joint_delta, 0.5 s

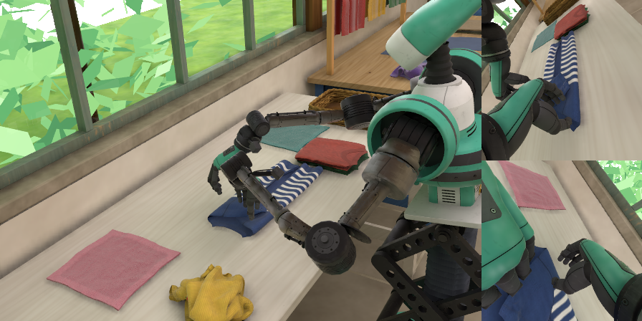R joints 73 -9 -65 56 40 -65 22, 584 183 80, -1 -1 -100, 80 60 -2, 38, tips 15 21 125, 21 73 126, 4 73 125, -13 73 122, -28 76 110. L joints 25 52 -14 108 83 -79 -44, 460 240 72, 1 0 -100, -37 93 -1, 39, tips 15 -20 124, 21 -73 125, 4 -74 126, -13 -74 122, -27 -76 109. Torso joints 236. Base. Camera -257 1318 880, 51 -73 -45, -84 -54 -7

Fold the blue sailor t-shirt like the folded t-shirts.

R557372372224699671348499t500500500i500500500m500499501r500501500l500500500 L544456438403527450313497t500498500i500501500m500502500r500501500l500501500 T499 B500500500
